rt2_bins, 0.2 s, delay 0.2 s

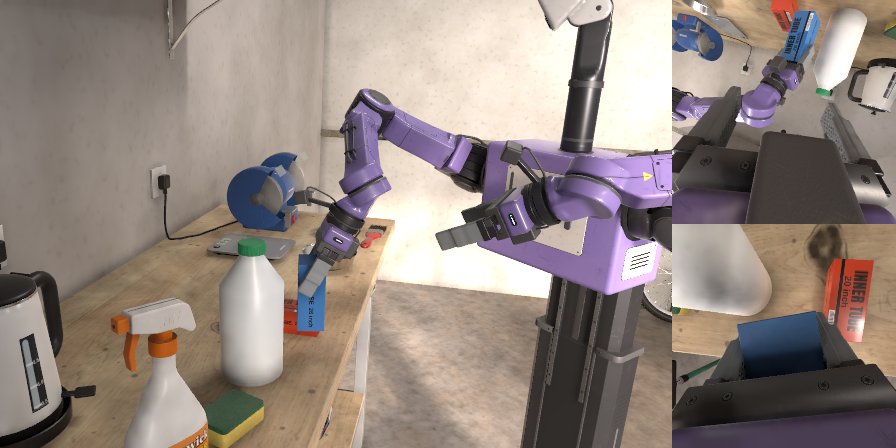R 591 -151 145, 41 -24 -88, -51 -86 0, 64. L 464 92 296, 29 -84 -46, 91 39 -14, 94. Camera 1122 706 547, -55 -79 -28, -83 56 4

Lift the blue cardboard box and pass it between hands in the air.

0 128 128 128 128 128 128 95 128 128 128 128 128 128 0
